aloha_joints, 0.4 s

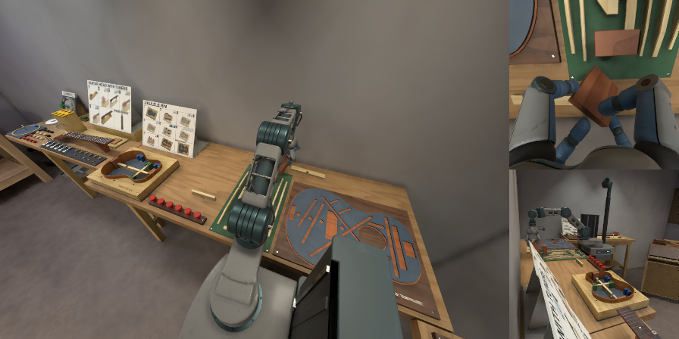R joints 84 6 42 62 0 76 -43, 71 -654 103, 0 0 -100, 67 -74 0, 76, tips 0 -47 157, 21 0 125, 0 48 157, -21 0 124. Torso joints 576. Base. Head -69 43. Camera -31 85 694, 26 -68 -68, -94 -35 0
[1.472, 0.110, 0.732, 1.083, 0.000, 1.328, -0.748, 0.47, 0.000, -0.047, 0.157, 0.021, 0.000, 0.125, 0.000, 0.048, 0.157, -0.021, 0.000, 0.124, 0.576, 0.000, 0.000, 0.000, -1.210, 0.752]

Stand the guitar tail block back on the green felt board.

[1.449, 0.057, 0.685, 1.144, 0.085, 1.282, -0.954, 0.38, 0.000, -0.043, 0.157, 0.021, 0.000, 0.125, 0.000, 0.041, 0.156, -0.021, 0.000, 0.125, 0.576, 0.000, 0.000, 0.000, -1.209, 0.752]
